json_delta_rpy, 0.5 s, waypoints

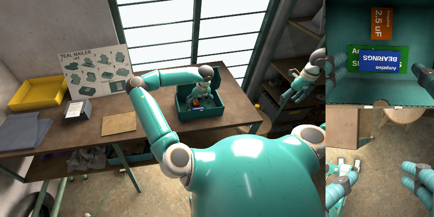R 350 -350 960, 7 2 -100, 16 -99 0, 60, tips 0 -39 145, 12 38 146, -12 38 146. L 473 48 891, 19 -1 -98, -1 -100 1, 91, tips 0 54 146, 12 -53 147, -12 -55 147. Base. Camera -168 269 1562, 69 -2 -72, -11 -99 -7

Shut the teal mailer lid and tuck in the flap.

{"right": {"position": {"x": -0.3, "y": -0.1, "z": 0.1}, "rotation": {"roll": -0.1, "pitch": -0.1, "yaw": 0.0}, "index": {"index_x": 0.0, "index_y": -0.1, "index_z": 0.0}, "middle": {"middle_x": 0.0, "middle_y": -0.1, "middle_z": 0.7}}, "left": {"position": {"x": -0.5, "y": 17.5, "z": 80.1}, "rotation": {"roll": 2.7, "pitch": -22.0, "yaw": -18.8}, "grip": 0.51, "thumb": {"thumb_x": 0.0, "thumb_y": -12.0, "thumb_z": 0.0}, "index": {"index_x": 0.0, "index_y": 13.5, "index_z": 0.0}, "middle": {"middle_x": 0.0, "middle_y": 15.2, "middle_z": 0.0}}}
